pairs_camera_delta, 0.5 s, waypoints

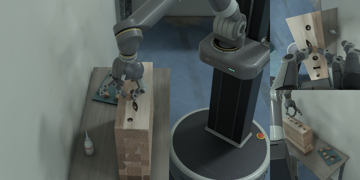R -24 16 1567, 0 72 69, -95 -22 23, 13, tips 0 -20 175, 30 94 176, 0 16 178, -30 94 176. Base. Camera 1444, -4 -74 -67

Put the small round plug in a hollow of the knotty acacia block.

position x=+4 y=+64 z=-40 rotation rx=-0.1 ry=+5.2 rz=+5.1 grip=-13 thumb thumb_x=+0 thumb_y=+14 thumb_z=-5 index index_x=+0 index_y=+0 index_z=+0 middle middle_x=+0 middle_y=-22 middle_z=-10 ring ring_x=+0 ring_y=+1 ring_z=+0 | base forward=+0 left=+0 turn_left=+0.0
